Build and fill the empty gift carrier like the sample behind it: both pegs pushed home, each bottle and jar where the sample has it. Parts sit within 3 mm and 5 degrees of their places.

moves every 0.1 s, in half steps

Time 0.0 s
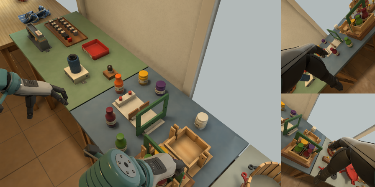C548 R510630299500600500585500553096t515488623i521606624m504606625e522589220 L425645364500600500415500448096t515512623i521394624m504394625e343633339

hold
Rm500498500
Ri498500500m500481499
Ri496500500m500456485
Ri495500500m501444462
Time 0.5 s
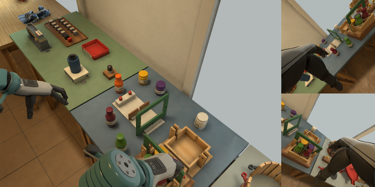C548 R510630299500600500585500553087t515488623i519605624m504575619e522589220 L425645364500600500415500448096t515512623i521394624m504394625e343633339

Ri496500500m502457456
Rm502480467
hold
Rm501498493
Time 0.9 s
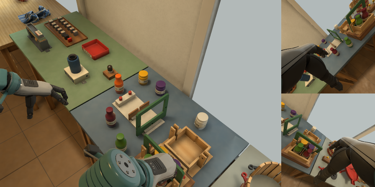C548 R510630299500600500585500553072t515488623i516605624m506544579e522589220 L425645364500600500415500448096t515512623i521394624m504394625e343633339

Rm500500495
Rm500500496 B501503500
B504509501
B508518503
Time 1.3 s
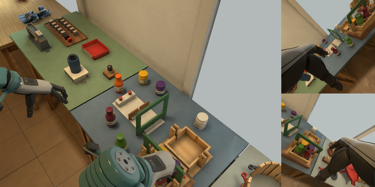C548 R509630301500600500585500553072t515488623i516605624m506544574e521589222 L425645367500600500415500447096t515512623i521394624m504394625e343633341

B513527504
B517536505
B520543506
B522549508
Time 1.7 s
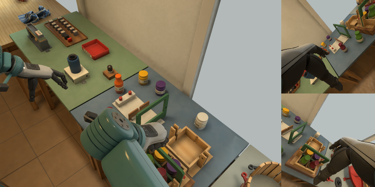C548 R506630322500600500584500554072t515488623i516605624m506544574e520589240 L420645386500600500416500446096t515512623i521394624m504394625e339633356

B524554508
B526558508
B527560509
B527560509
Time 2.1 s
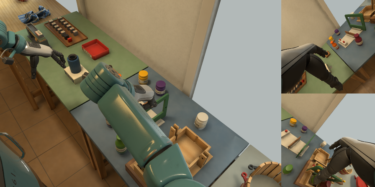C548 R500630353500600500583500556072t515488623i516605624m506544574e516589271 L412645414500600500417500444096t515512623i521394624m504394625e332633382

B527559509
B526558508
B525554508
B523550507
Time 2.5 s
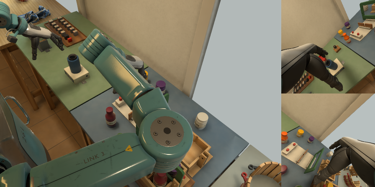C548 R493630383500600500581500559072t515488623i516605624m506544574e511589302 L404645442500600500419500442096t515512623i521394624m504394625e325633408

B520544507
B516537506
B513529504
B509520503
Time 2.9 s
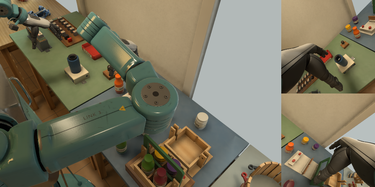C548 R488630401500600500580500560072t515488623i516605624m506544574e508589322 L399645459500600500420500440096t515512623i521394624m504394625e320633425

B505511502
hold
hold
hold
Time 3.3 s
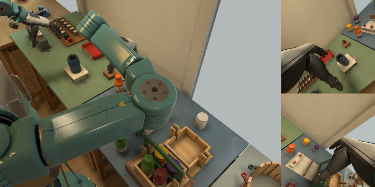C548 R488630403500600500580500560072t515488623i516605624m506544574e507589326 L398645460500600500420500440096t515512623i521394624m504394625e319633428

hold
hold
hold
R494504501502500504500
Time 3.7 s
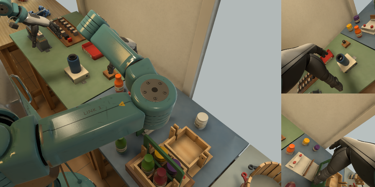C548 R488630403500600500580500560072t515488623i516605624m506544574e507589325 L398645460500600500420500440096t515512623i521394624m504394625e319633428

R484512504504502512500e501504497
R471522508507504523500e501506497
R456528511511506535500e502512495
R442534514512508545500e503518492
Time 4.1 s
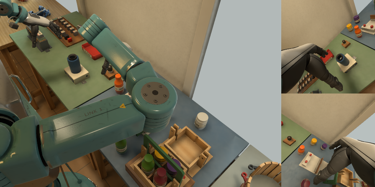C548 R480635405480598507581512558072t515488623i516605624m506544574e507591325 L398645460500600500420500440096t515512623i521394624m504394625e319633428

R427534515513512556500e503520492
R415530515513520568500e503522489
R405524513512526579500e503528487
R403512512507532588500e504528482
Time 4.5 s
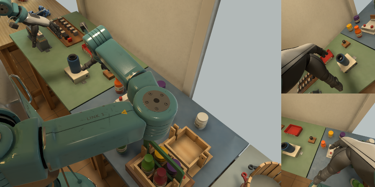C548 R459640409437574521573549548072t515488623i516605624m506544574e508596323 L398645460500600500420500440096t515512623i521394624m504394625e319633428

R404498511503540597500e502530483
R411482515496546606500e503532480
R423472517489552614500e502534478
R446462521482558617500e501534477
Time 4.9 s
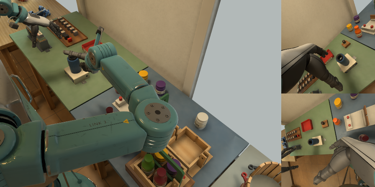C548 R442635412413522544536589528072t515488623i516605624m506544574e508602319 L398645460500600500420500440096t515512623i521394624m504394625e319633428

R470456525477560620500e501534475
R496458527470560621500e499536476
R522468529466560621500e497536477
R543480527465560619500e497534477
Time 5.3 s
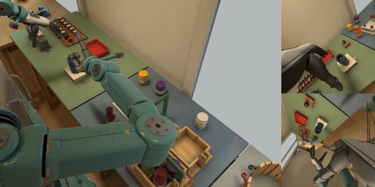C548 R441624420448469580458590508072t515488623i516605624m506544574e508609315 L398645460500600500420500440096t515512623i521394624m504394625e319633428

R562496524465560615500e496532475
R573514519467558610500e495530478
R576526512470554603500e494528480
R576540503473552595500e494524480
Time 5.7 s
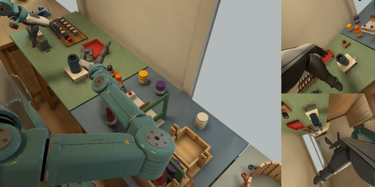C548 R461628424520479596407528525072t515488623i516605624m506544574e507616310 L398645460500600500420500440096t515512623i521394624m504394625e319633428

R572546496478548583500e495520482
R564550489481544573500e496518484
R555548485484538560500e497516486
R545542486487532549500e497510490
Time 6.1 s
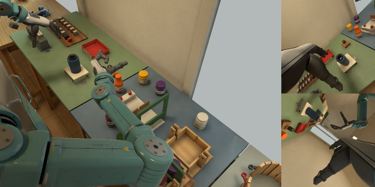C548 R474638422549507587414490549072t515488623i516605624m506544574e506620307 L398645460500600500420500440096t515512623i521394624m504394625e319633428

R532534488492524536500e496508493
R520522492494516523500e497506495
R511512494497508511500e499502498
hold
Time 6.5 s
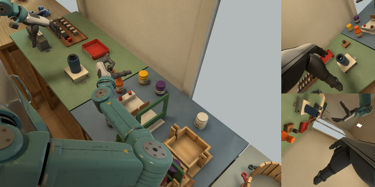C548 R479644420557522579424477561072t515488623i516605624m506544574e506621305 L398645460500600500420500440096t515512623i521394624m504394625e319633428

hold
R500500500500500500500
hold
R500502500t500504501i500491501
R498508501498504501500t500510501i500485501
R497518499496508500500t500511501i500484501
R496532497493514499500t500513500i500487500
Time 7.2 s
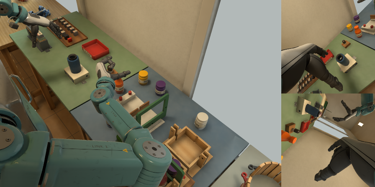C548 R479646420559523577426478564056t515496624i516591625m506544574e505622306 L398645460500600500420500440096t515512623i521394624m504394625e319633428

R495542498491518500500t500512500i500486500
R496546500491520500500t500513500i500487500
R496548500489520501500t500513500i500488500e480524526
R497550499489522501500t500512500i500494500e478522527
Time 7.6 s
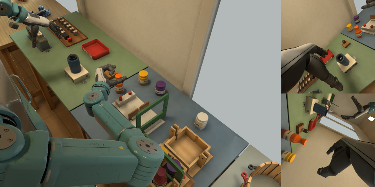C548 R479655419569529566436482575034t515511624i516576625m506544574e501627311 L398645460500600500420500440096t515512623i521394624m504394625e319633428

R496550497489522501500t500510500i500496500
R495550498489520501500t500509500i500496500
R496550500488520499500t500503499i500493499
R496548500488520499500t500499500i499500500
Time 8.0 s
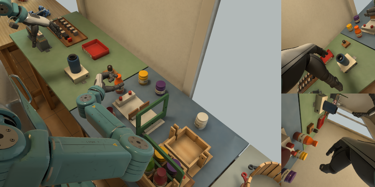C548 R479666418578533552448488585020t515522624i516570625m506544574e495633316 L398645460500600500420500440096t515512623i521394624m504394625e319632428

R496548500489522501500t500502500i499500500
R496550500489522501500t501512498i501491498m500500499e466524526
R497548499491520500500t500500501i500500501m500500501
R497546499491520500500t500502500i500499500m500500501
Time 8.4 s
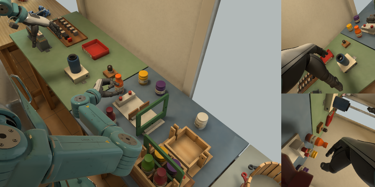C548 R478676418585537539461494592013t516526623i516566624m506544574e488638321 L398645460500600500420500440096t515512623i521394624m504394625e319633428

R497542499491518500500t499496501i499505501m500500501
R498530501494512501500
R500518500496508502500t500499500
hold
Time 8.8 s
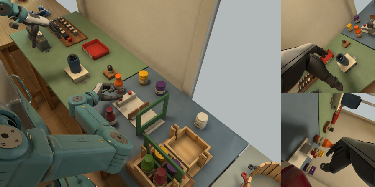C548 R478684417588539526472499596018t515524624i515570625m506543575e482642324 L398645460500600500420500440096t515512623i521394624m504394625e319633428

hold
hold
R500506500
R501512502
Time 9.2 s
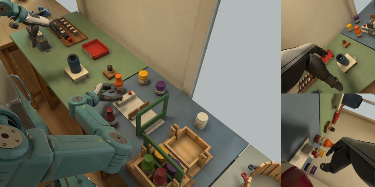C548 R478685417588539526472499596018t515524624i515570625m506543575e481642324 L398645460500600500420500440096t515512623i521394624m504394625e319633428

R499522503
R499530503
R499534503
R501534502t500503500i500498500e488504508
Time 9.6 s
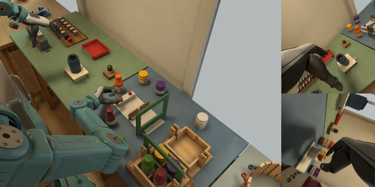C548 R478691418588539526472499596018t515524624i515570625m506543575e479644325 L398645460500600500420500440096t515512623i521394624m504394625e319633428

R501526502t500505500i500496500
R501516502i500496500
Rt500504500i500495500
R500502500t500504500i500495500
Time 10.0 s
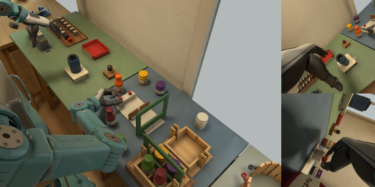C548 R478694418588539526472499596011t515528624i515566625m506543575e477644326 L398645460500600500420500440096t515512623i521394624m504394625e319633428

Rt500504500i500495500
Rt500504500i501495500
R500500500t500504500i501495500
Rt500504500i501495500
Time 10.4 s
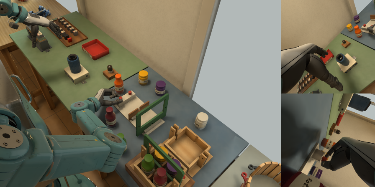C548 R478694418588539526472499596005t515532625i516560626m506543575e477644326 L398645460500600500420500440096t515512623i521394624m504394625e319633428

Rt500501499i500498499
Rt500505498i500494498m500500498
Rt501509497i501491496m500500497
Rt501510497i502491497
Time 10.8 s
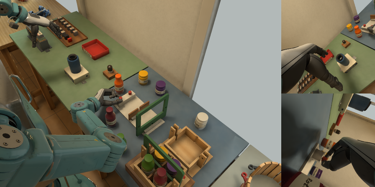C548 R478694418588539526472499596003t516533624i516559625m506544573e477644326 L398645460500600500420500440096t515512623i521394624m504394625e319633428

Rt501510497i502490497m500500497
R500494500i501491497m500500497
R500486500m500500497
R500472500m500500497
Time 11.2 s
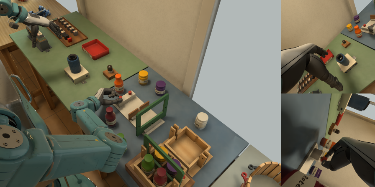C548 R478692418588539526472499596003t516533624i516559625m506544569e478644326 L398645460500600500420500440096t515512623i521394624m504394625e319633428

R503460501
R512446505503502505500m500500497
R524436508506506512500
R540422513511508521500m500500497e541470492
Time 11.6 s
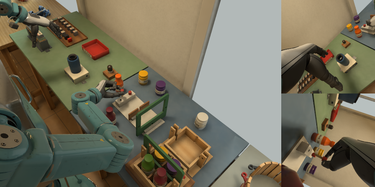C548 R481680419586544525475495597003t516533624i516559625m507544566e483641324 L398645460500600500420500440096t515512623i521394624m504394625e319633428

R553414515517510529500e546464490
R557410514519512533500m500500497e545464486
R556412507519514533500e538468482
R555420498518514531500
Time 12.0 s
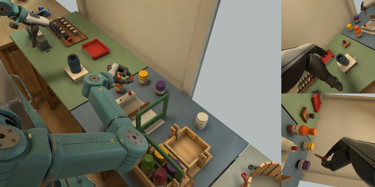C548 R492664421577558525485479597003t516533624i516559625m507544564e492634322 L398645460500600500420500440096t515512623i521394624m504394625e319633428

R554430492517514532500m500501499
R553442484515516533500
R551450481514516531500
R551462476514518531500
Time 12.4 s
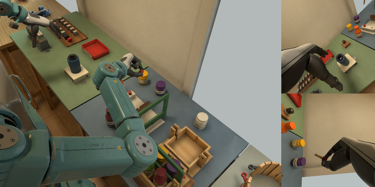C548 R504651418563574524505465594004t516533624i516559625m507545563e498629316 L398645460500600500420500440096t515512623i521394624m504394625e319633428

R551472472512520532500
R548482466510520533500e516490469
R547488464509522531500e516490469
R546492463508522529500
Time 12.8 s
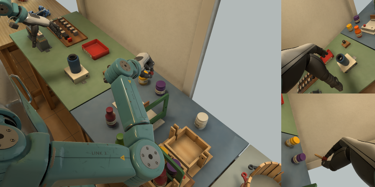C548 R513647411547585522528462588004t516533624i516559625m507545563e501627309 L398645460500600500420500440096t515512623i521394624m504394625e319633428

R543496462507522530500
R542500460508524532500
R541504458507524530500
R539508457507524530500
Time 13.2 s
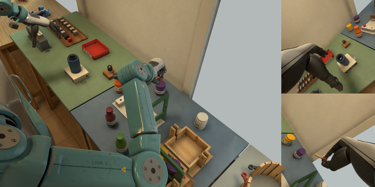C548 R521648403532593520548466581004t516533624i516559625m507545563e502628302 L398645460500600500420500440096t515512623i521394624m504394625e319633428

R538510456506524529500
R537512454504526529500
R534512453504526529500
R534512453506526529500
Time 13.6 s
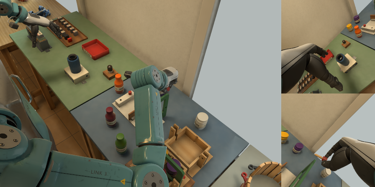C548 R528650393515597520569476569004t516533624i516559625m507545563e503628296 L398645460500600500420500440096t515512623i521394624m504394625e319633428

R533514451506526529500e502496465
R531514450506526529500
R528514450504528529500
R528512450503528528500
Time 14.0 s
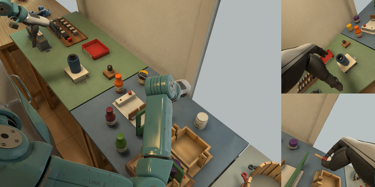C548 R534653383497597522584490553004t516533624i516559625m507545563e503628289 L398645460500600500420500440096t515512623i521394624m504394625e319633428

R528510450505528527500
R527512448505528527500
R525510449505528527500
R522508451504528525500
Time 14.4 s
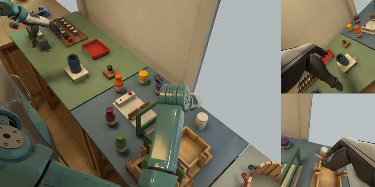C548 R539655372483594528594507534004t516533624i516559625m507545563e502628282 L398645460500600500420500440096t515512623i521394624m504394625e319633428

R519508454505526522500
R516508465505520518500
R510504477502512512500
R505502488
